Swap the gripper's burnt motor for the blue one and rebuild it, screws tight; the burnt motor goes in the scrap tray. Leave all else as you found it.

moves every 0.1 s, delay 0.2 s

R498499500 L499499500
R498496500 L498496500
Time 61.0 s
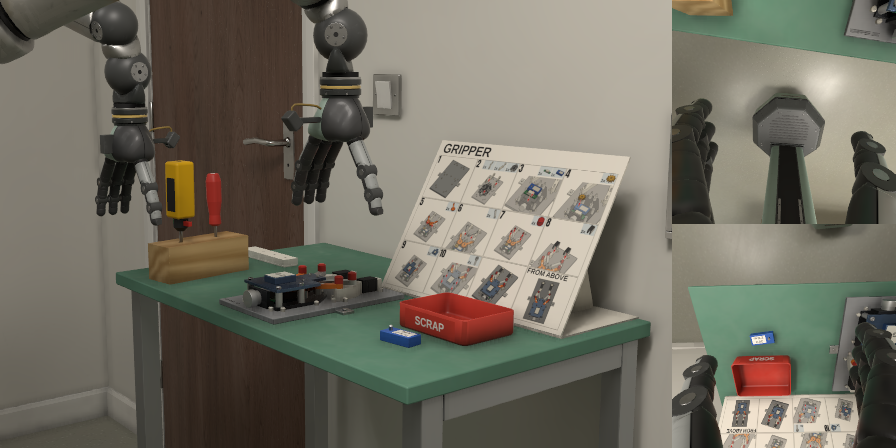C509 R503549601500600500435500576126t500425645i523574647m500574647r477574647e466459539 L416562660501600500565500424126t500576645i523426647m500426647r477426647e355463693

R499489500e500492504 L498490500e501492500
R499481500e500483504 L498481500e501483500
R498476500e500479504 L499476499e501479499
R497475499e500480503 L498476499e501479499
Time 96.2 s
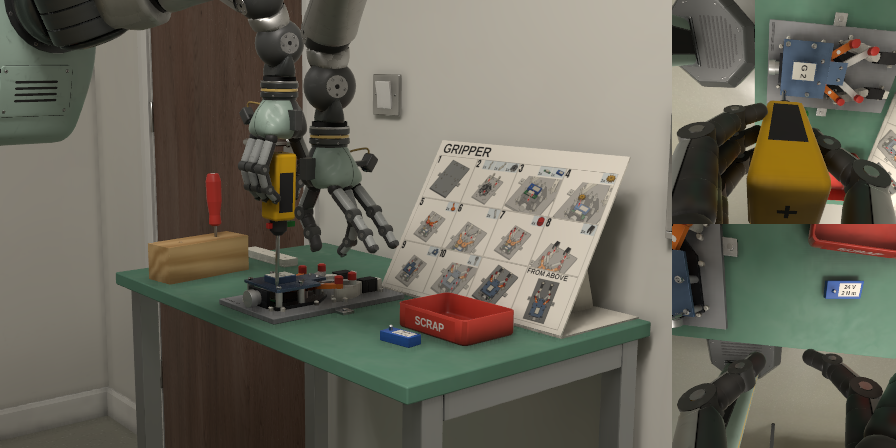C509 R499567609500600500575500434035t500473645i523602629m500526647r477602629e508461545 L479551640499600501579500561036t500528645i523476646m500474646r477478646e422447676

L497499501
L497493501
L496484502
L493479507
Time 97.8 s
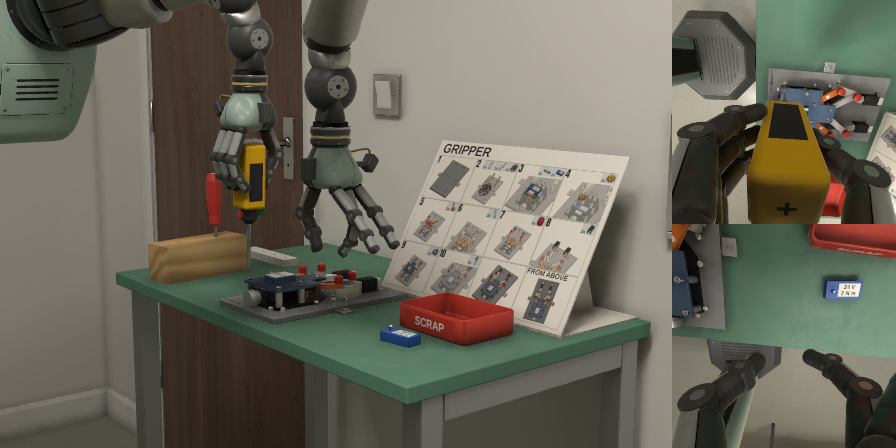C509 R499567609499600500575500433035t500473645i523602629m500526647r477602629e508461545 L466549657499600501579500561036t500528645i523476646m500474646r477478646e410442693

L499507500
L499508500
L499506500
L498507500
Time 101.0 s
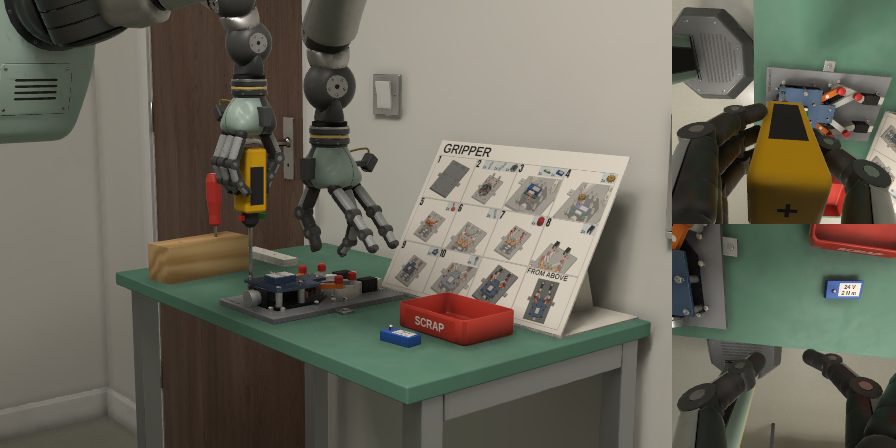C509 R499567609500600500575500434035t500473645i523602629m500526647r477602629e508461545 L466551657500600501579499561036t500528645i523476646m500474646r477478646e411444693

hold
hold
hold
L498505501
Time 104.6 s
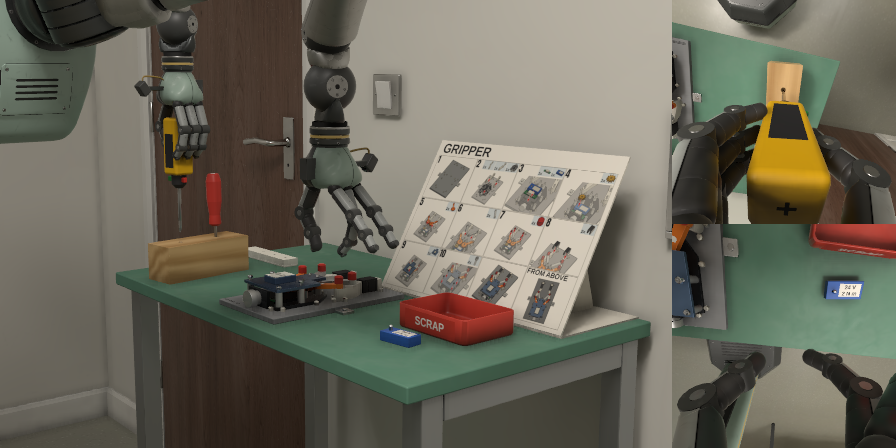C509 R499567609500600500575500434035t500473645i523602629m500526647r477602629e508461545 L427541714499600500430500571036t500528645i523476646m500474646r477478646e358445724

L500498498
hold
L500499498
hold
L499498499
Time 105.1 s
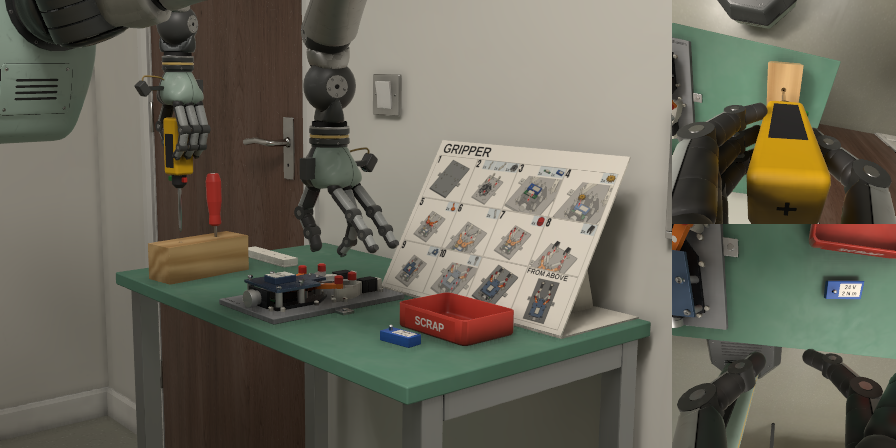C509 R499567609500600500575500434035t500473645i523602629m500526647r477602629e508461545 L427541714499600500430500571036t500528645i523476646m500474646r477478646e358445724

hold
L499500500
L499505500
L499511500500500501500
L499517499
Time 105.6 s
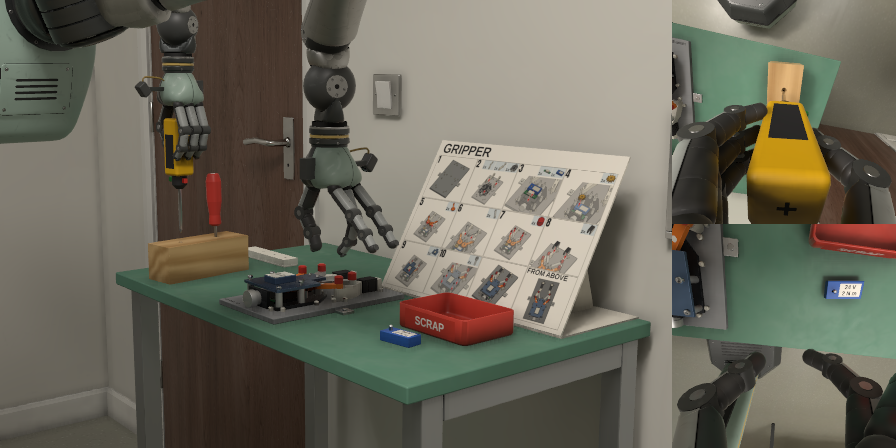C509 R499567609500600500575500434035t500473645i523602629m500526647r477602629e508461545 L427542714499600500430500571036t500528645i523476646m500474646r477478646e358445724

L499522499
L499524499
L498524499
L498522499e507510502
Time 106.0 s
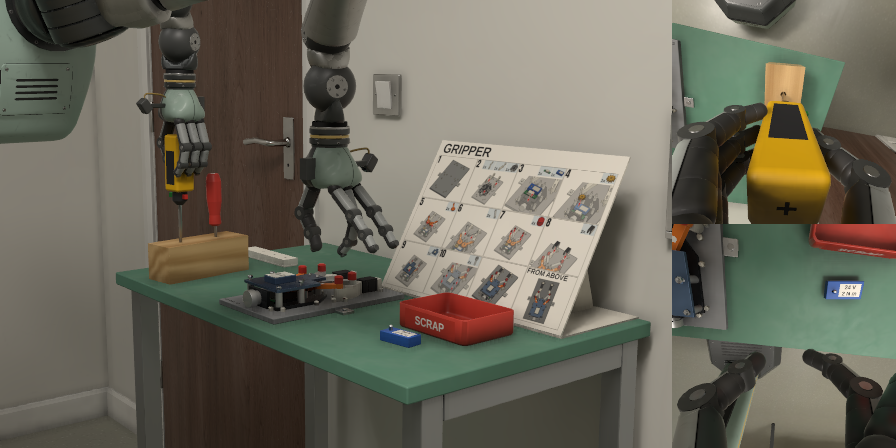C509 R499567609500600500575500434035t500473645i523602629m500526647r477602629e508461545 L427551714498600500430499571036t500528645i523476646m500474646r477478646e361449725

L499517499e507507501
L499512499e504507502
L499507499t500485495i500508498m500508498r500507498e504505501
Lt500499500i500501500m500501500r500501500e503502500
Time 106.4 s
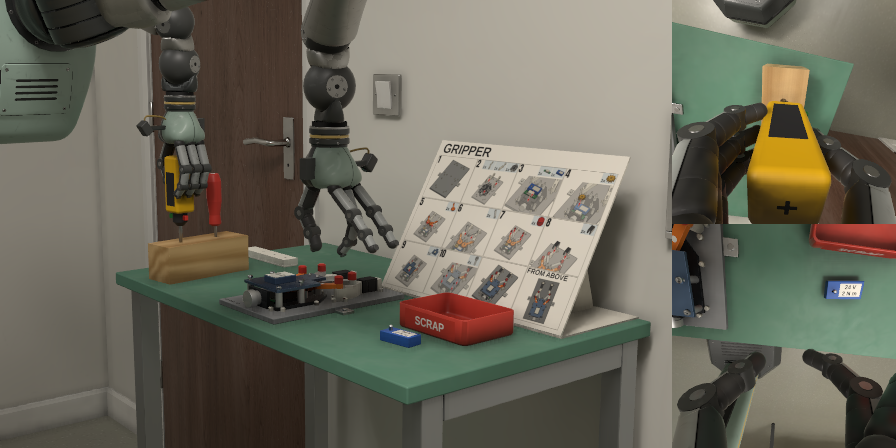C509 R499567609500600500575500434035t500473645i523602629m500526647r477602629e508461545 L427560714498600500430499571036t500528645i523476646m500474646r477478646e363454726

L499499499t500501500i500499500m500499500r500499500
hold
Lt500500499i500499500m500499500r500499500
Lm500499500r500499500
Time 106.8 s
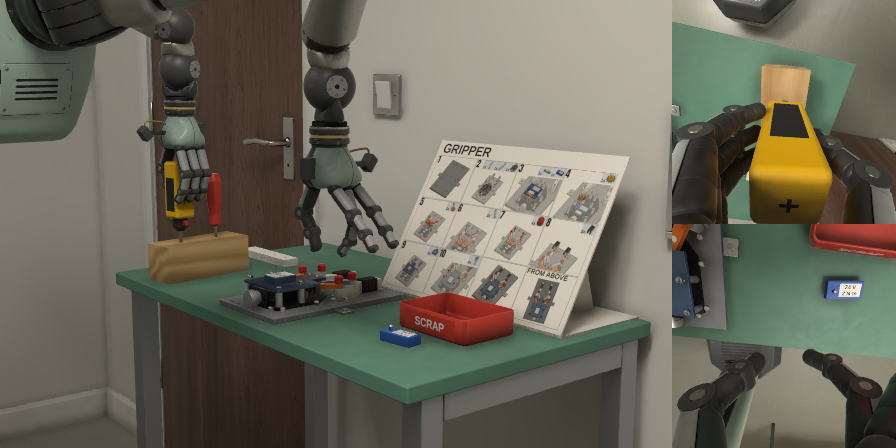C509 R499567609500600500575500434035t500473645i523602629m500526647r477602629e508461545 L427562714498600500430499571040t500530645i523474647m500472646r477477646e364455727

Lt500504500i500495500m500496500r500495500
Lt500509500i500490500m500492500r500487500
Lt500509500i500489500m500492500r500487500
Lt500505500i500494500r500492500
hold
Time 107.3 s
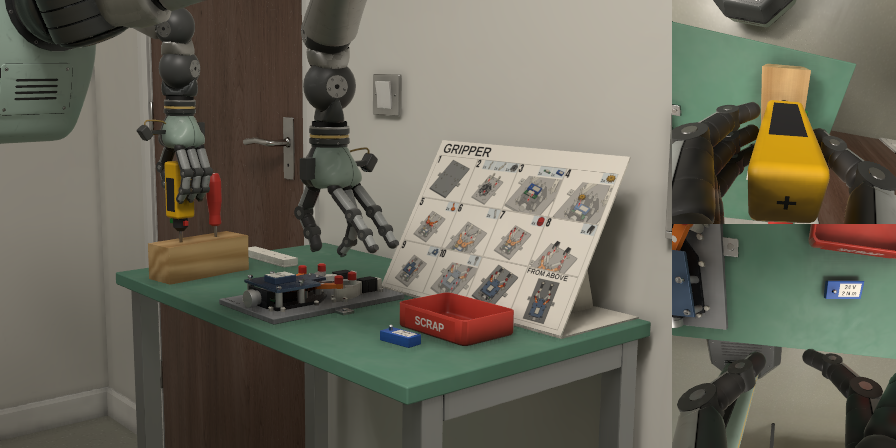C509 R499567609500600500575500434035t500473645i523602629m500526647r477602629e508461545 L427561714498600500430499571050t500535645i523467647m500467646r477468647e364455727

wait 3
Lt500496500i500504500m500503500r500503500
Lt500495500i500505500m500505500r500505500
Lt500495500i500505500r500505500
Lt500495500i500505500m500505500r500505500
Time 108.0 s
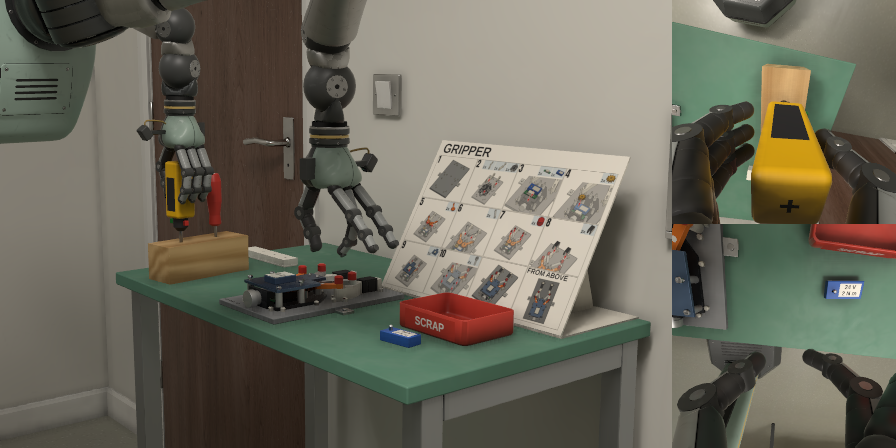C509 R499567609500600500575500434035t500473645i523602629m500526647r477602629e508461545 L427561714498600500430499571057t500538645i523463647m500464646r477464647e364455727

Lt500495500i500506500m500505500r500505500
Lt500495500i500506500m500505500r500505500
Lt500495500i500506500m500505500r500505500
Lt500495500i500506500m500505500r500505500
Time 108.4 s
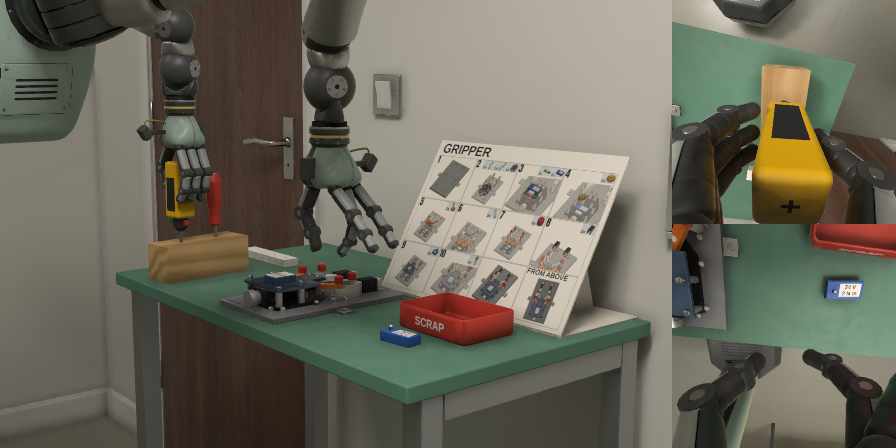C509 R499567609500600500575500434035t500473645i523602629m500526647r477602629e508461545 L427561714498600500430499571045t500532645i523470647m500470647r477470647e364455727

Lt500500499i500506500m500501500r500505500
Lt500499500i500501500r500501500
Lt500488497i500505498m500505499r500504499
Lt500477492i500510496m500511497r500509497
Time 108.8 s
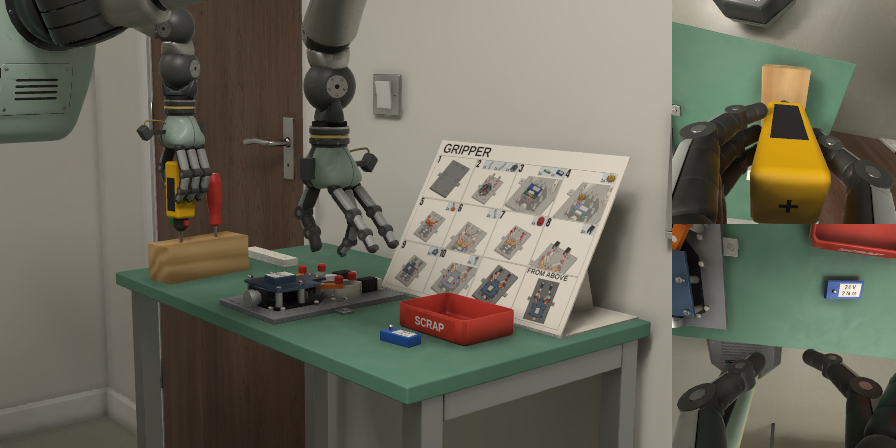C509 R499567609500600500575500434035t500473645i523602629m500526647r477602629e508461545 L427561714498600500430499571040t500531645i523476647m500473647r477475647e364455727

Lt500470489i500515495m500515496r500514496
Lt500472489
Lm500516496r500514496
Li500515495m500516495
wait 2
L499493500
L499486500
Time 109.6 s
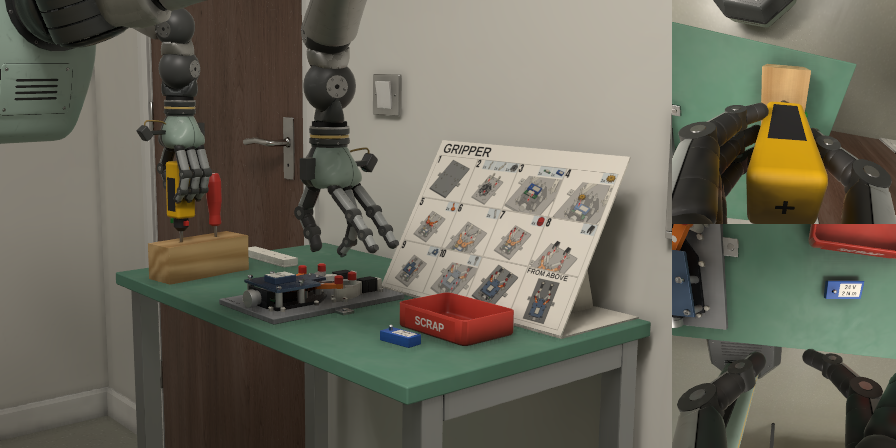C509 R499567609500600500575500434035t500473645i523602629m500526647r477602629e508461545 L427562714499600500430499571036t500527644i523477646m500474646r477476646e363455727

L499474499
L499463499
L499457499e493479493
L501458497500501500500e496478492
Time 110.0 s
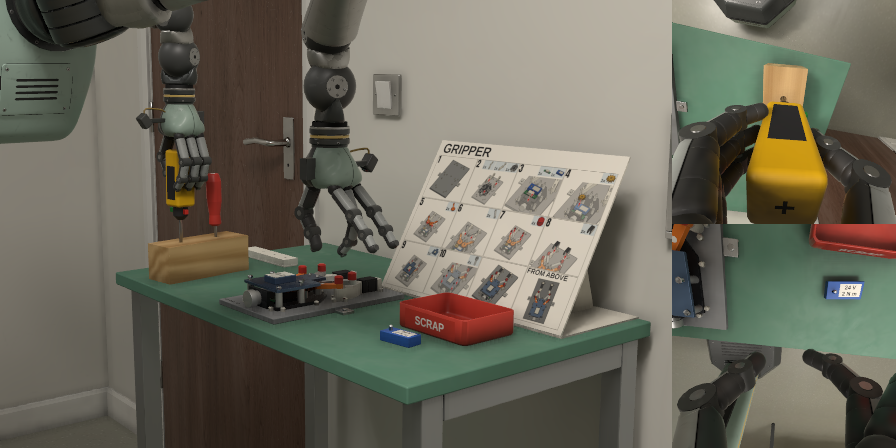C509 R499567609500600500575500434035t500473645i523602629m500526647r477602629e508461545 L427554714499600500430499571036t500527644i523477646m500474646r477476646e362453726

L509470485500509500500e509483491
L518484472500518500500e524487490
L525494462500525500500e535490487
L528498458500527500500e539491485
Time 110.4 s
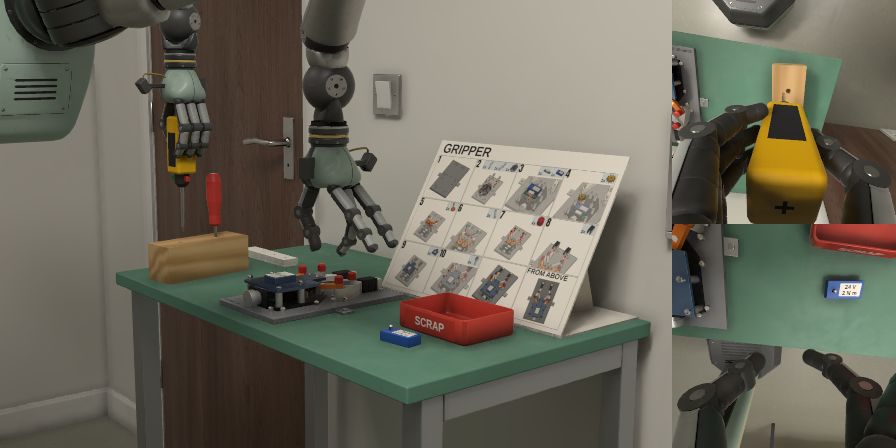C509 R499567609500600500575500434035t500473645i523602629m500526647r477602629e508461545 L429539710499600500436500577036t500527644i523477646m500474646r477476646e360444723

L528499457500528500500e541493482
L528499457500528500500e541494480
L528500456500528500500e541495477
L527500457499528500500e539496475
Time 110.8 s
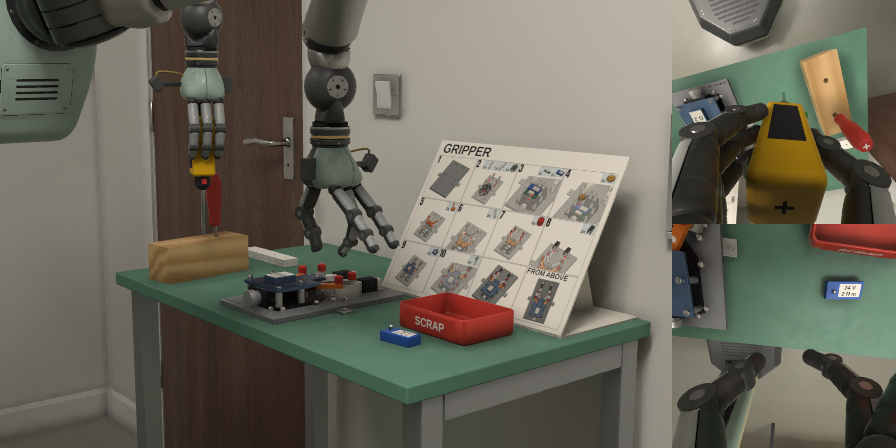C509 R499567609500600500575500434035t500473645i523602629m500526647r477602629e508461545 L443539692499600501473499596036t500527644i523477646m500474646r477476646e376440717

L527499458499528499500e537496473
L528499457500529499500
L527499458500528500500
L528499457500528500500
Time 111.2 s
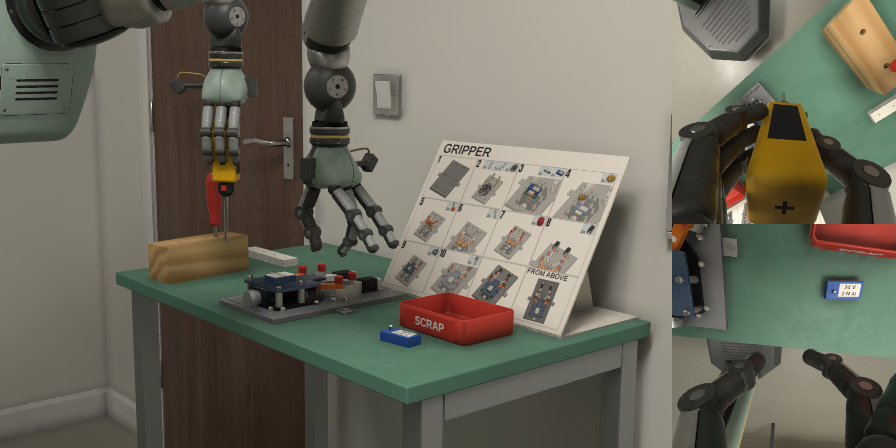C509 R499567609500600500575500434035t500473645i523602629m500526647r477602629e508461545 L456539673499600501516499599036t500527644i523477646m500474646r477476646e393438706

L527499458500527500500
L527500458499528500500e529499460
L526500460499527499500e525499459
L523501464500524499500
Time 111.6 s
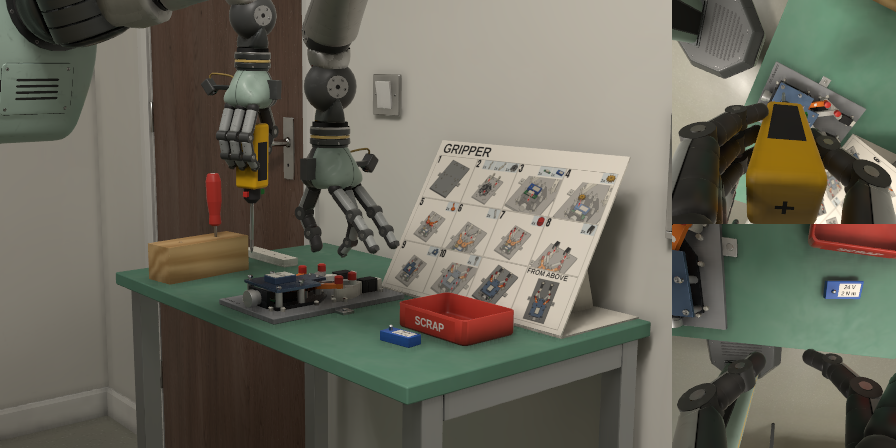C509 R499567609500600500575500434035t500473645i523602629m500526647r477602629e508461545 L467540657498600502551499586036t500527644i523477646m500474646r477476646e408437691

L516508474500517499500
L508515486500509500500
L502516496500504500500
L499512500
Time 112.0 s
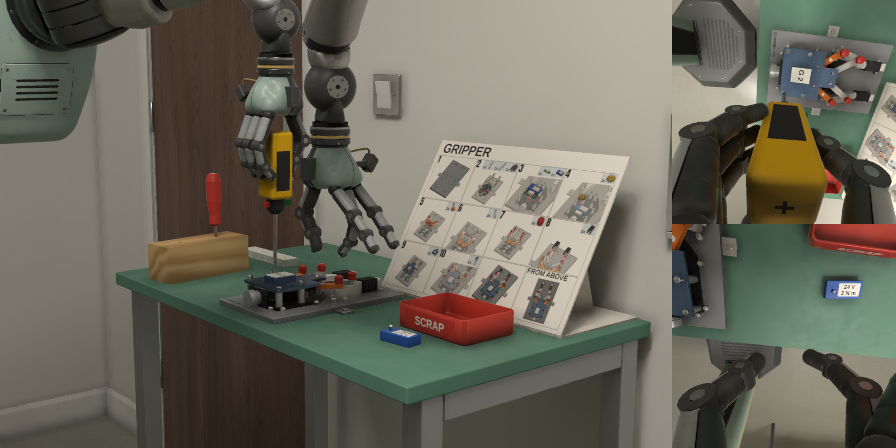C509 R499567609500600500575500434035t500473645i523602629m500526647r477602629e508461545 L478543641499600502578499562036t500527644i523477646m500474646r477476646e418438675

L498506501
hold
L498498499
hold
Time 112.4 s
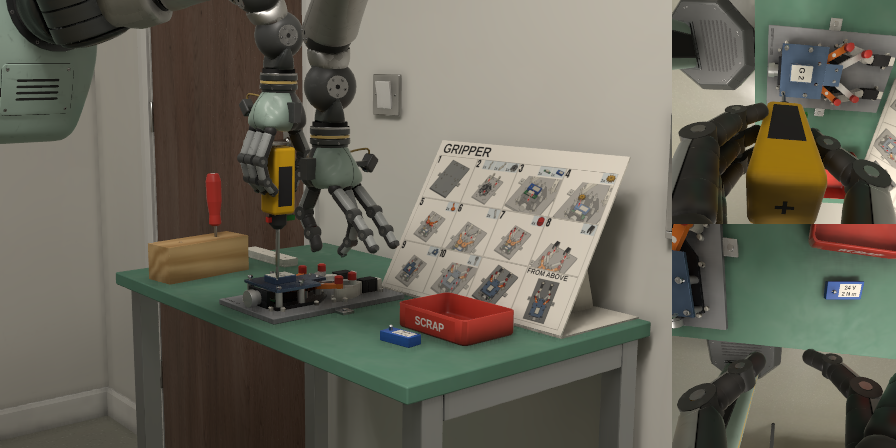C509 R499567609500600500575500434035t500473645i523602629m500526647r477602629e508461545 L479548640499600502580500561036t500527644i523477646m500474646r477476646e421442674

hold
hold
L498498501
L497498502
hold
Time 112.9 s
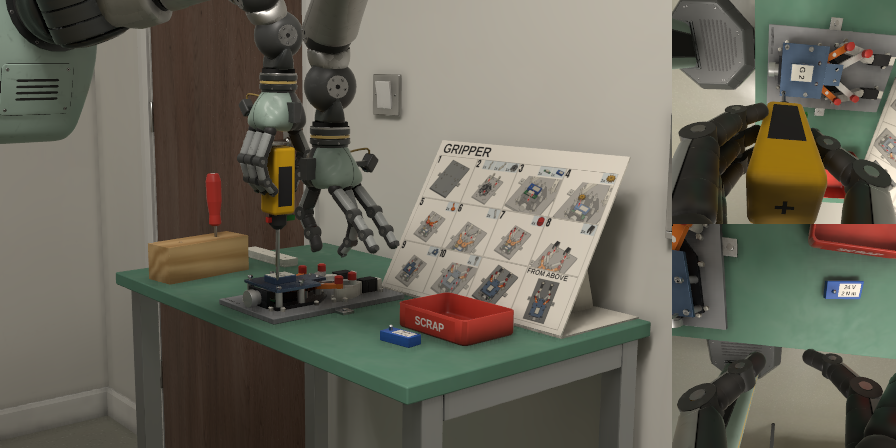C509 R499567609500600500575500434035t500473645i523602629m500526647r477602629e508461545 L479548640499600502579499561036t500527644i523477646m500474646r477476646e421442674

hold
hold
L500501499499500499500
L501503498
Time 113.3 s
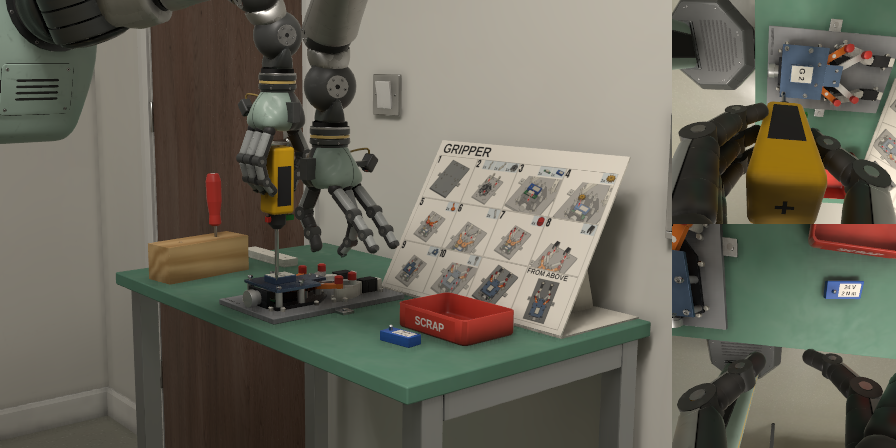C509 R499567609500600500575500434035t500473645i523602629m500526647r477602629e508461545 L478548640499600502579499561036t500527644i523477646m500474646r477476646e420442674

L500501498499500500500
L499499499
hold
hold
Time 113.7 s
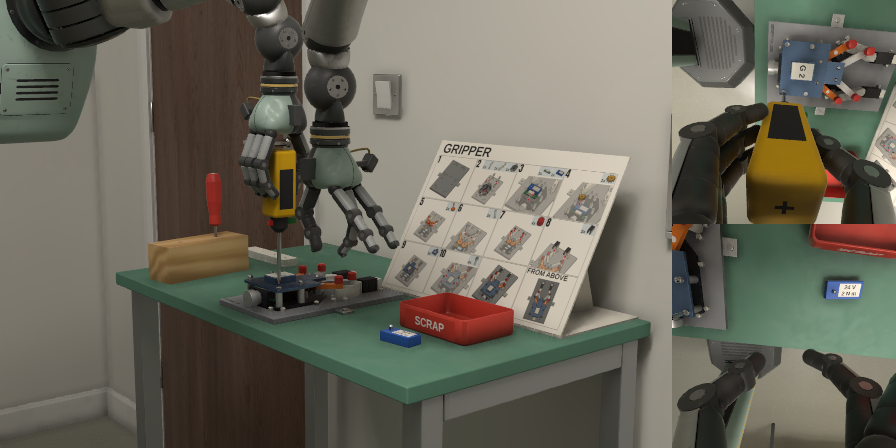C509 R499567609500600500575500434035t500473645i523602629m500526647r477602629e508461545 L479549640499600501579500561036t500527644i523477646m500474646r477476646e421443674

hold
L498501500
L498504501
L498505501
L498505500
L498505500
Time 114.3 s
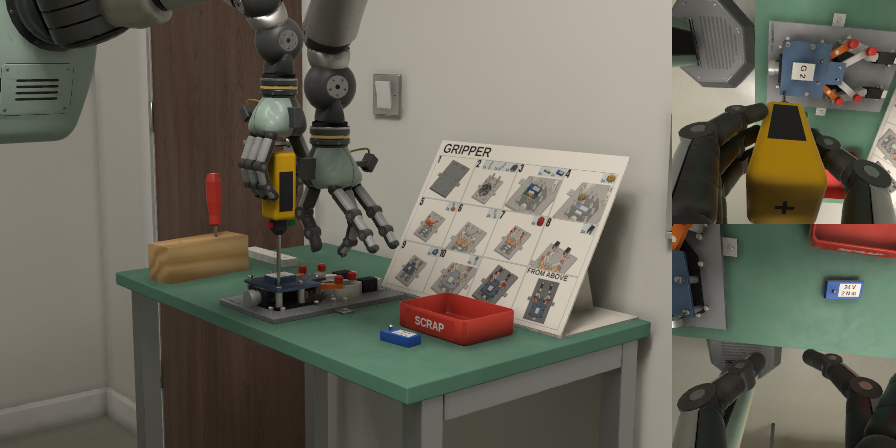C509 R499567609500600500575500434035t500473645i523602629m500526647r477602629e508461545 L479551640499600501579500561036t500527644i523477646m500474646r477476646e421443675

L497506500
hold
hold
hold
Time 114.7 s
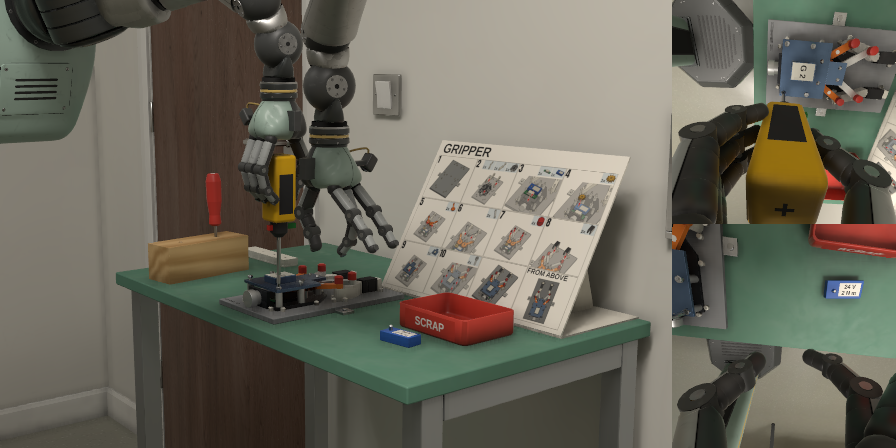C509 R499567609500600500575500434035t500473645i523602629m500526647r477602629e508461545 L479551640500600501579500561036t500527644i523477646m500474646r477476646e422444675

hold
Lt500474490i500514496m500517495r500515495
L498505501
hold
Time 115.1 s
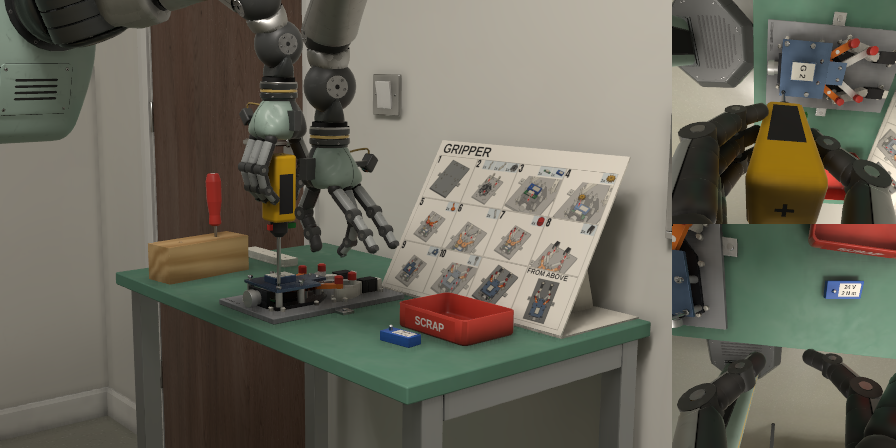C509 R499567609500600500575500434035t500473645i523602629m500526647r477602629e508461545 L479551640500600501579500561036t500527644i523477646m500474646r477476646e422444675

hold
L497505500
hold
hold
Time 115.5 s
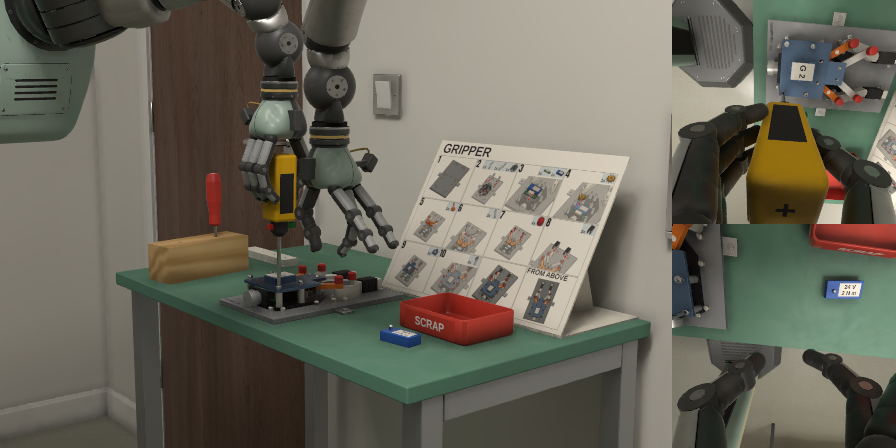C509 R499567609500600500575500434035t500473645i523602629m500526647r477602629e508461545 L479551640500600501579500561036t500527644i523477646m500474646r477476646e422444675

hold
hold
hold
hold
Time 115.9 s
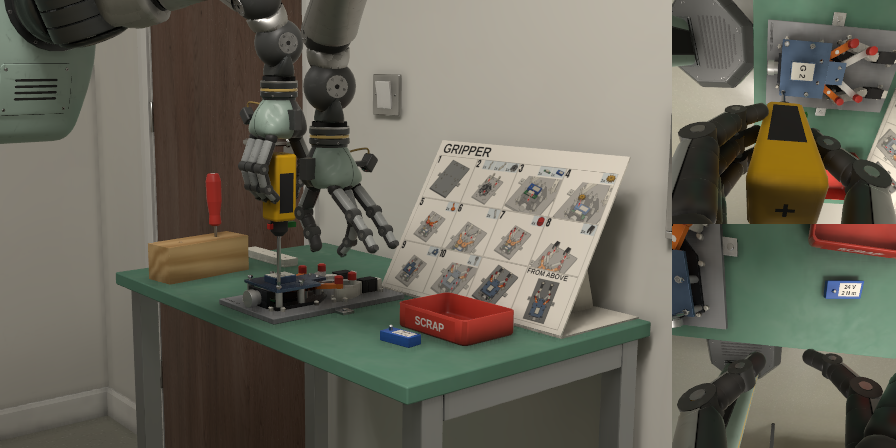C509 R499567609500600500575500434035t500473645i523602629m500526647r477602629e508461545 L479551640500600501579500561036t500527644i523477646m500474646r477476646e422444675

L497505500
hold
hold
hold
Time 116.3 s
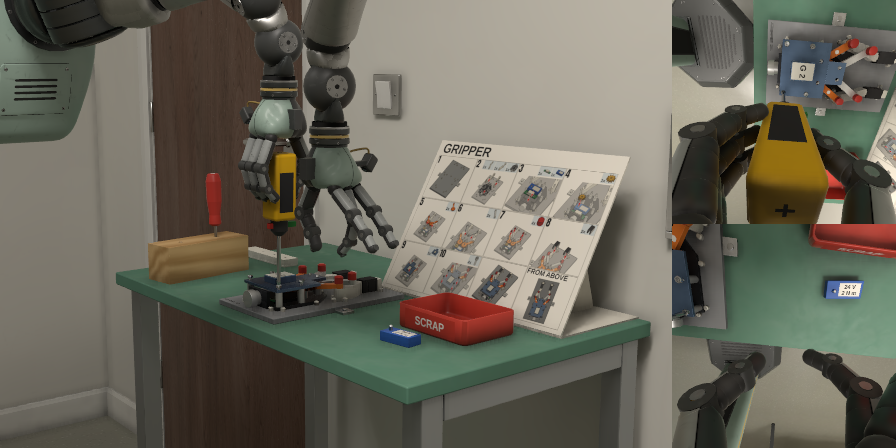C509 R499567609500600500575500434035t500473645i523602629m500526647r477602629e508461545 L479551640500600501579500561036t500527644i523477646m500474646r477476646e421444675

hold
L497505501
hold
hold
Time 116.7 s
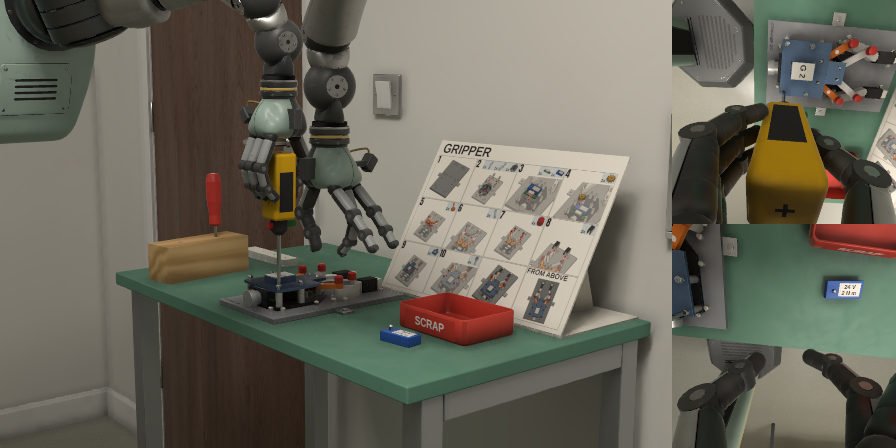C509 R499567609500600500575500434035t500473645i523602629m500526647r477602629e508461545 L479551640500600501579500561036t500527644i523477646m500474646r477476646e421444675

hold
hold
hold
hold
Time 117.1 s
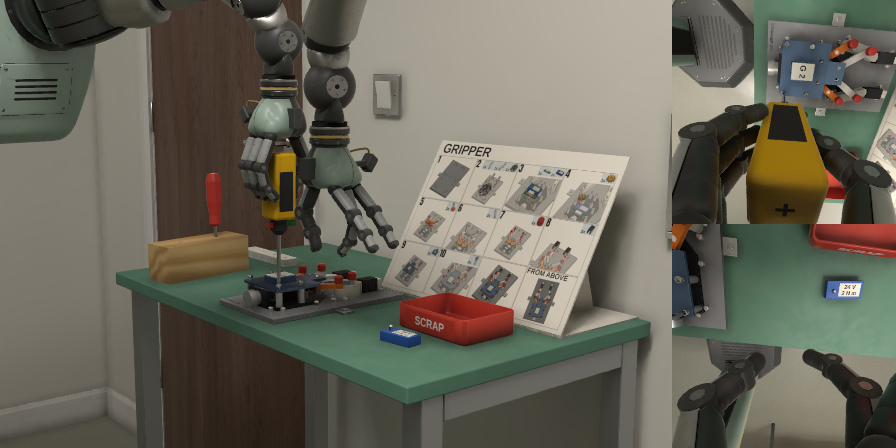C509 R499567609500600500575500434035t500473645i523602629m500526647r477602629e508461545 L479551640500600501579500561036t500527644i523477646m500474646r477476646e421444675

L498505500
hold
hold
hold
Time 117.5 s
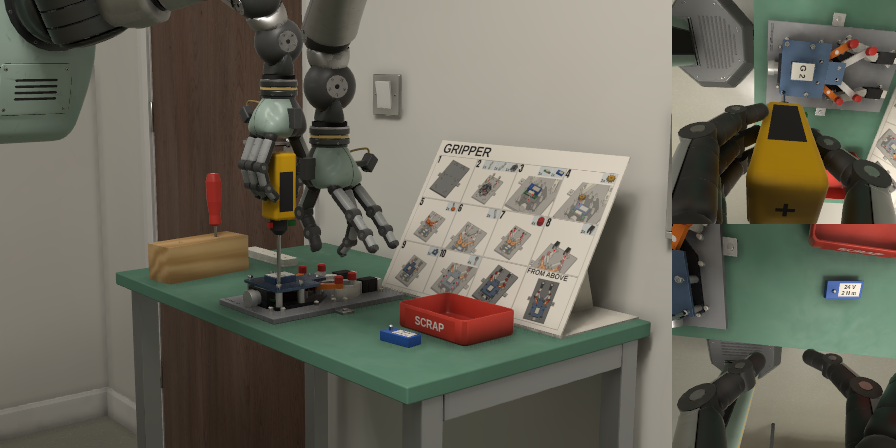C509 R499567609500600500575500434035t500473645i523602629m500526647r477602629e508461545 L479551640500600501579500561036t500527644i523477646m500474646r477476646e421444675

hold
hold
hold
hold
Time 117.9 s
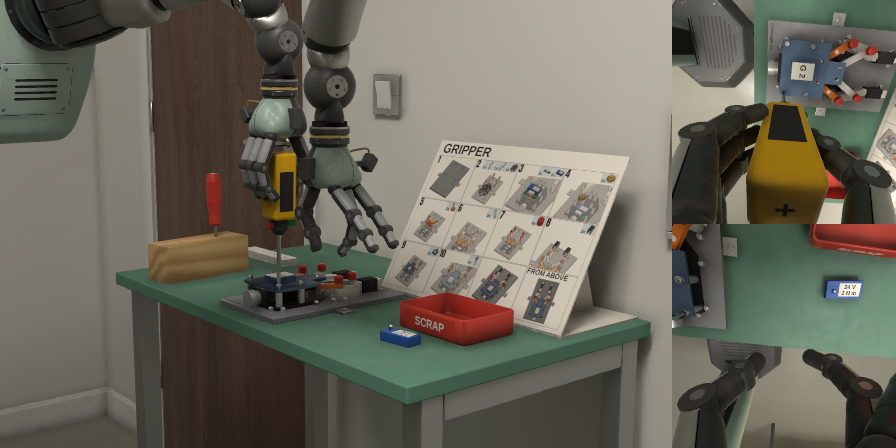C509 R499567609500600500575500434035t500473645i523602629m500526647r477602629e508461545 L479551640500600501579500561036t500527644i523477646m500474646r477476646e421444675

hold
hold
hold
hold
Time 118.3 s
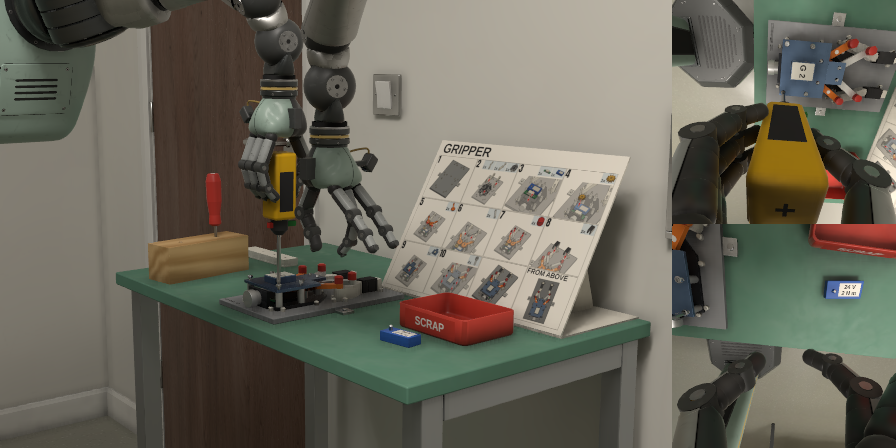C509 R499567609500600500575500434035t500473645i523602629m500526647r477602629e508461545 L479551640500600501579500561036t500527644i523477646m500474646r477476646e421444675

hold
hold
hold
L497500501
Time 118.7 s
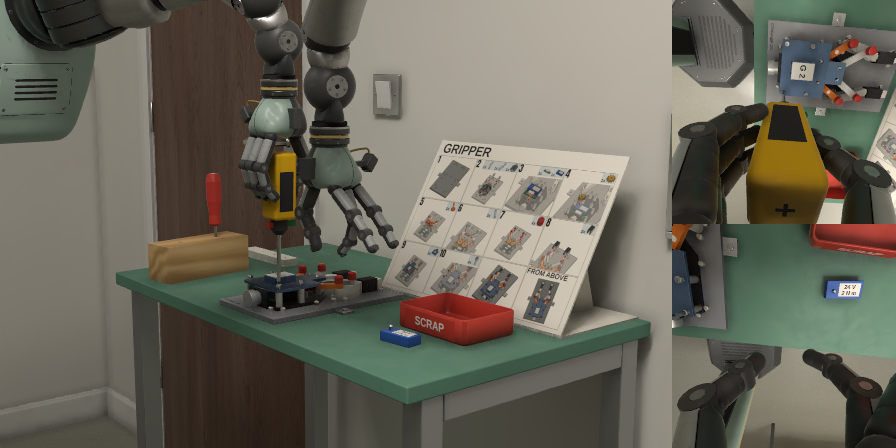C509 R499567609500600500575500434035t500473645i523602629m500526647r477602629e508461545 L479551640500600501579500561036t500527644i523477646m500474646r477476646e421444675

L497493501
L496485502500499500500
L493480506500496500500
L485484518500488500500
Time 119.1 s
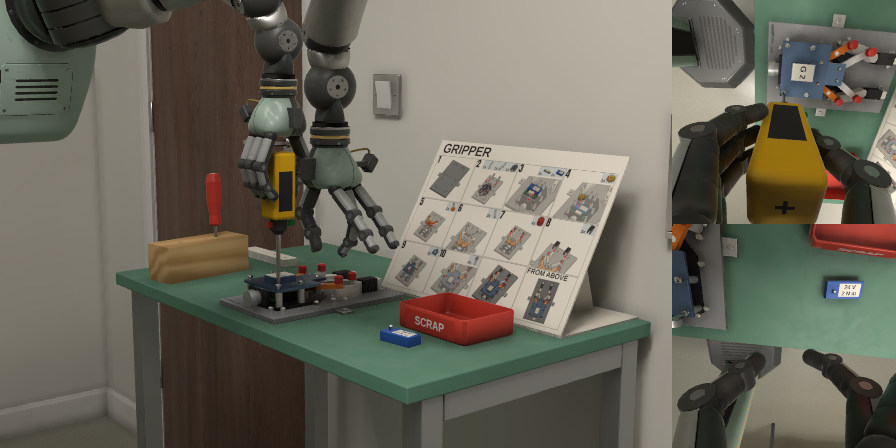C509 R499567609500600500575500434035t500473645i523602629m500526647r477602629e508461545 L479550640499600501579500561036t500527644i523477646m500474646r477476646e421443675

L478490530500480499500
L472493539500475499500
L469494543500472500500e473498539
L469495542500472500500e471499536
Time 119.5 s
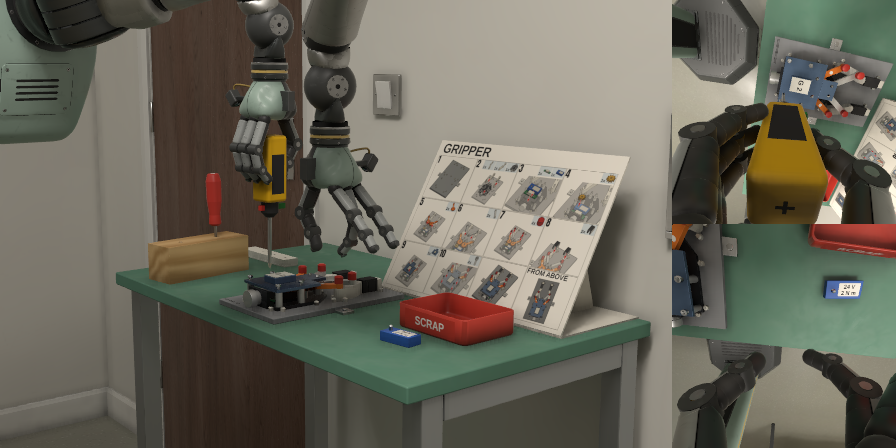C509 R499567609500600500575500434035t500473645i523602629m500526647r477602629e508461545 L474544647500600501568500573036t500527644i523477646m500474646r477476646e415440683

L469494542500471501500e469501535
L469494543500471501500e466502534
L469494543500472500500e464502531
L468495543500471500500e463502528
